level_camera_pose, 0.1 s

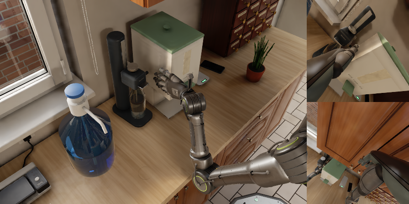R 285 263 1015, 0 100 0, -69 0 72, 114, tips 18 -13 147, 25 124 148, 5 125 149, -15 125 145, -33 123 122. L 121 830 972, 36 17 91, 91 -29 -31, 34, tips 66 -124 88, 31 -169 118, 6 -182 122, -21 -172 116, -46 -142 106. Camera 2015, 0 72 69, 100 1 0
R571566504500600500431500572114t500500500i500500500m500500500r500500500l500500500 L530708493536517591591471469034t500500500i500500500m500500500r500500500l500500500

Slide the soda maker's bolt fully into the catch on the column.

L529708495537516592590470469034t501500500i501496496l499497497
